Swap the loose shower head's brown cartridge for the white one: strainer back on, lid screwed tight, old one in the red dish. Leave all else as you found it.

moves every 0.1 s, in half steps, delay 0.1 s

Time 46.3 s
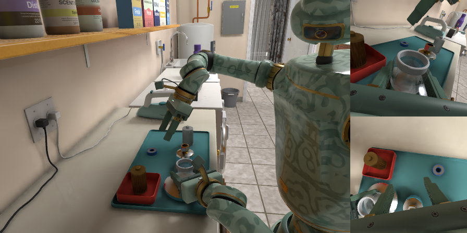C523 R491586423454588488476501597063e531538501 L502603395458520588590500543060e575612298

R550502587501514496500
R552504588504514495500
R552504588503514497500
R548506587501512496500
R546508580501510496500e572504560
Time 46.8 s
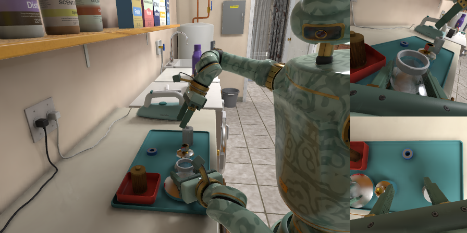C523 R505586447455589494488501599063e548540521 L502603395458520588590500543060e575612298

R535514558501510496500
R521520535501510496500
R508516517
R503506505502502499500
hold
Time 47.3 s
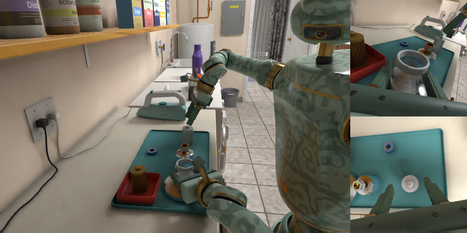C523 R510590456457590498494500600063e556541527 L502603395457520588590500543060e575612298

hold
R496512501
R493526502
R494536500
R496540501
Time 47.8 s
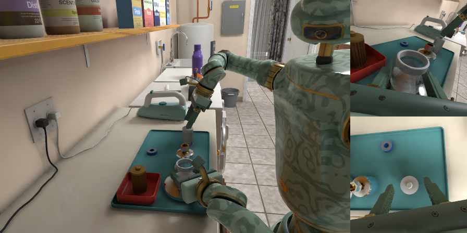C523 R509595456457590498495500600063e555543526 L502603395457520588590500543060e575612298

R499534502
R500524500
R500512500
hold
hold
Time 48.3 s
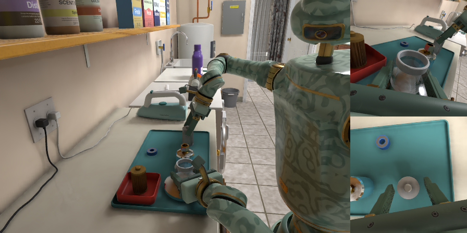C523 R509600456457590498495500600063e554546526 L502603395457520588590500543060e575612298

R502500501
R502500501500500500476
hold
hold
R500500500
R500496500
